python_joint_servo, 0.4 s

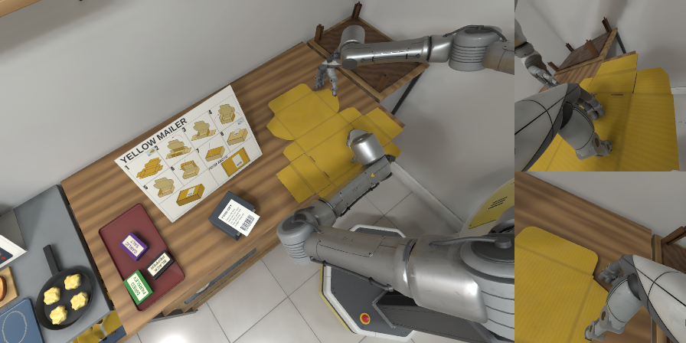R joints 58 29 -67 59 63 -60 55, 748 -175 43, -37 22 -90, 90 -15 -40, 92, tips 10 -2 134, 25 105 136, 7 108 136, -11 108 131. L joints 37 26 -81 107 12 -58 49, 463 -67 18, -1 0 -100, -66 75 0, 48, tips 13 -18 134, 25 -82 135, 6 -81 135, -11 -83 131. Torso joints 838. Base. Camera 258 496 916, 37 -22 -90, -59 -80 -5
right.servo_j([1.004, 0.514, -1.176, 1.027, 1.095, -1.044, 0.965])
right.gripper.move(0.092)
right.move_thumb(0.010, -0.002, 0.134)
right.move_index(0.025, 0.105, 0.136)
right.move_middle(0.007, 0.108, 0.136)
right.move_ring(-0.011, 0.108, 0.131)
left.servo_j([0.640, 0.449, -1.414, 1.873, 0.214, -1.010, 0.854])
left.gripper.move(0.048)
left.move_thumb(0.013, -0.018, 0.134)
left.move_index(0.025, -0.082, 0.135)
left.move_middle(0.006, -0.081, 0.135)
left.move_ring(-0.011, -0.083, 0.131)
torso.move(0.838)
base.move(0.000, 0.000, 0.000)

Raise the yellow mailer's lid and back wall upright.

right.servo_j([1.055, 0.428, -1.166, 0.808, 1.143, -1.002, 0.853])
right.gripper.move(0.065)
right.move_thumb(0.013, 0.012, 0.134)
right.move_index(0.025, 0.092, 0.136)
right.move_middle(0.007, 0.091, 0.135)
right.move_ring(-0.011, 0.091, 0.131)
left.servo_j([0.653, 0.444, -1.406, 1.829, 0.231, -0.980, 0.837])
left.gripper.move(0.045)
left.move_thumb(0.013, -0.020, 0.134)
left.move_index(0.024, -0.082, 0.135)
left.move_middle(0.006, -0.082, 0.135)
left.move_ring(-0.011, -0.084, 0.131)
